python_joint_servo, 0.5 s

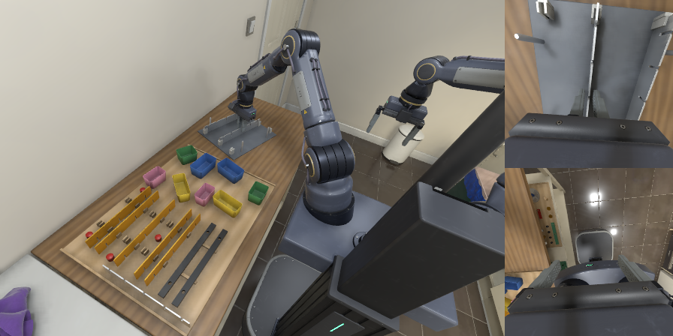R joints -43 25 12 99 -17 74 62, 305 52 283, 0 0 -100, 0 -100 0, 110. L joints 36 38 -27 81 7 47 103, 347 606 45, 0 0 -100, 31 95 0, 15. Torso joints 574. Base. Camera -503 248 695, 68 21 -70, 43 -89 15
right.servo_j([-0.751, 0.438, 0.215, 1.737, -0.301, 1.284, 1.090])
right.gripper.move(0.110)
left.servo_j([0.621, 0.666, -0.479, 1.421, 0.123, 0.818, 1.794])
left.gripper.move(0.015)
torso.move(0.574)
base.move(0.000, 0.000, 0.000)

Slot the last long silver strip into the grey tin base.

left.servo_j([0.607, 0.442, -0.512, 1.558, 0.045, 0.884, 1.644])
